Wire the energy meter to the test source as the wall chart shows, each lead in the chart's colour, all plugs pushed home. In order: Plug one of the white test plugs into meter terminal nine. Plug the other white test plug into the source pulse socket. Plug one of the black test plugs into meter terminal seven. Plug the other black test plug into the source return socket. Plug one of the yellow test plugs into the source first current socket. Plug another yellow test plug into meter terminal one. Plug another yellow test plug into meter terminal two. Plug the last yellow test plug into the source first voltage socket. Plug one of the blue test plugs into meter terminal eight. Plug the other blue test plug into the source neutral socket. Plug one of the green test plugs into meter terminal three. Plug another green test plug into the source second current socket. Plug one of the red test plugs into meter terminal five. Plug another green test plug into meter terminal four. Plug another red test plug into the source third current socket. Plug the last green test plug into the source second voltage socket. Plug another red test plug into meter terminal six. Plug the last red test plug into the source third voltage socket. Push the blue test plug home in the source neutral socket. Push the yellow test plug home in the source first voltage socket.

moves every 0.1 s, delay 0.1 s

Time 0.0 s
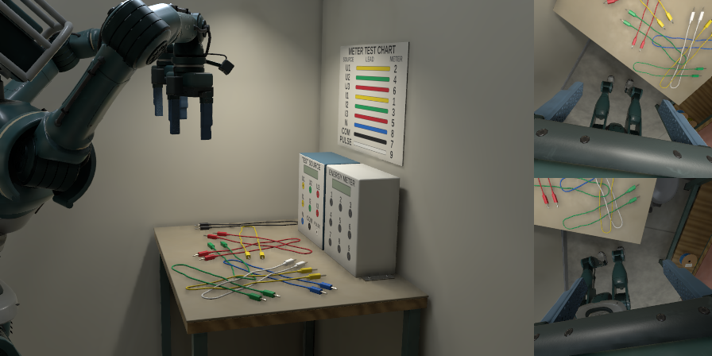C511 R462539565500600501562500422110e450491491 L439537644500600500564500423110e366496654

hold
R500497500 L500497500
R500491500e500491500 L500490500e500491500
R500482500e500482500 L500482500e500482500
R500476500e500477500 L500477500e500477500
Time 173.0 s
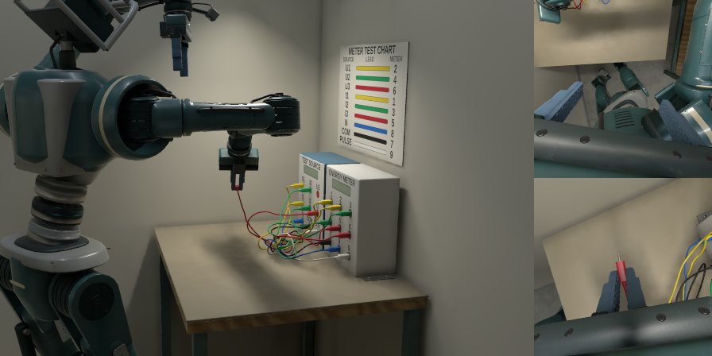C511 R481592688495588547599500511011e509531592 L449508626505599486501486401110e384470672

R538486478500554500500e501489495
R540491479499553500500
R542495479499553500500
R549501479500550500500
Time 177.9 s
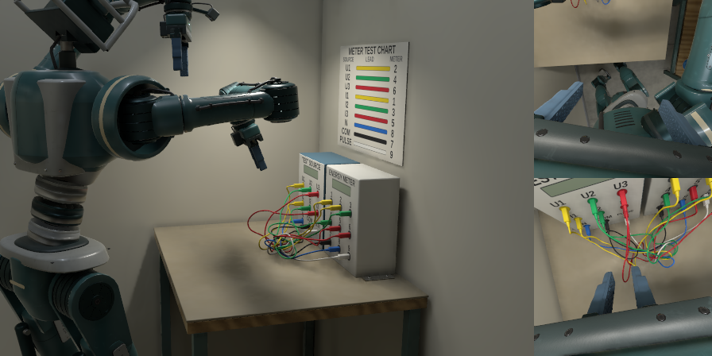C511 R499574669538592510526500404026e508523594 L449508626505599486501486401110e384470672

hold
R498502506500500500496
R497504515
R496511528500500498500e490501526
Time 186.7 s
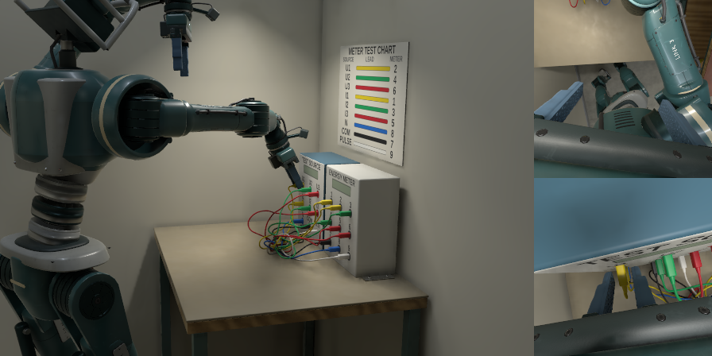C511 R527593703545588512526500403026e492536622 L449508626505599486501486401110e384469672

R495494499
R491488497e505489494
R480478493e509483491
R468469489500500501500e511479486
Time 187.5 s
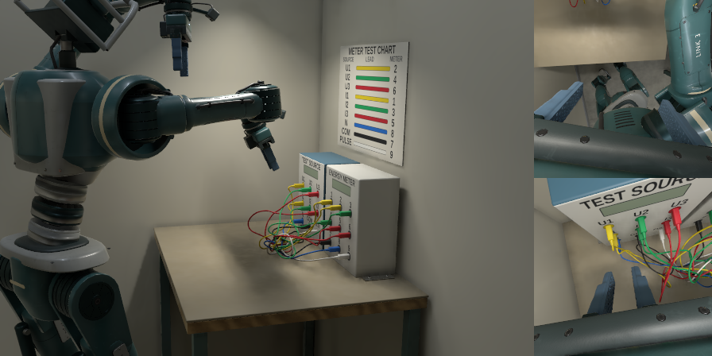C511 R506577692541590512527501404026e499525613 L449508626505599486501486401110e384470672

R480493450e518496464
R489496458499500502500e514498468
R496498470e509499477
R499499482e505500486
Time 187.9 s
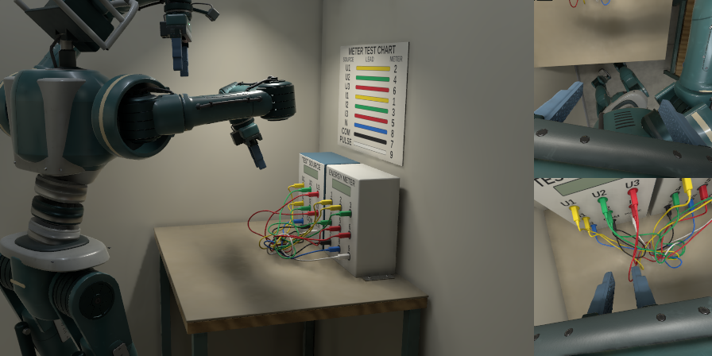C511 R499574673538592511526501404026e506523598 L449508626505599486501486401110e384469672

R500500491e502500494
Re501499497
hold
hold
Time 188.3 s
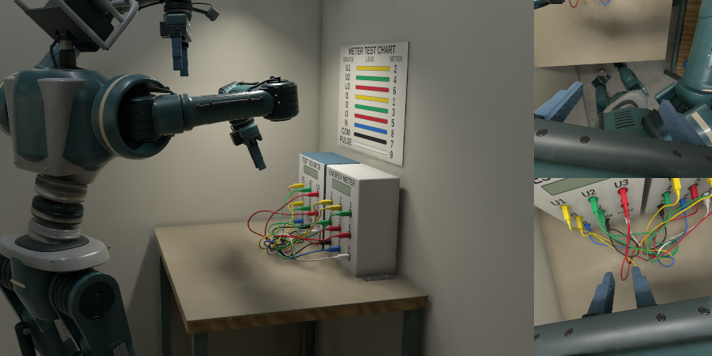C511 R499573669537592511526500404026e508522594 L449508626505599486501486401110e384469672

hold
hold
hold
hold
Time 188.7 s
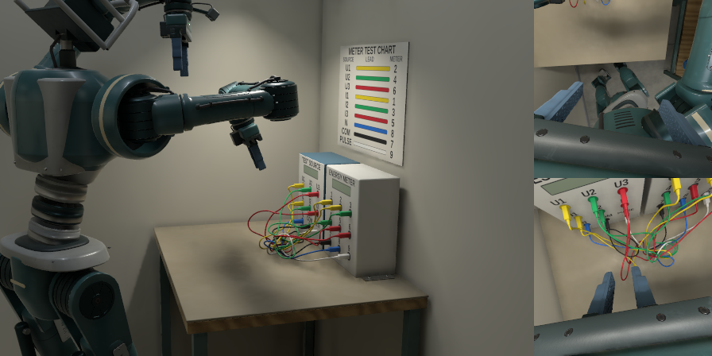C511 R499574669537592510526500404026e508522594 L449508626505599486501486401110e384469672

hold
hold
hold
hold
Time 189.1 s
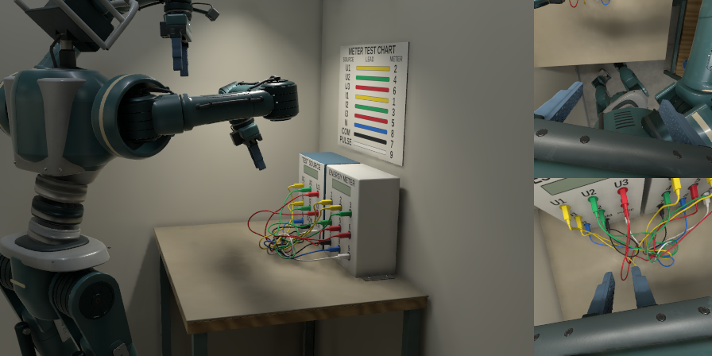C511 R499574669537592510526500404026e508522594 L449508626505599486501486401110e384469672

done
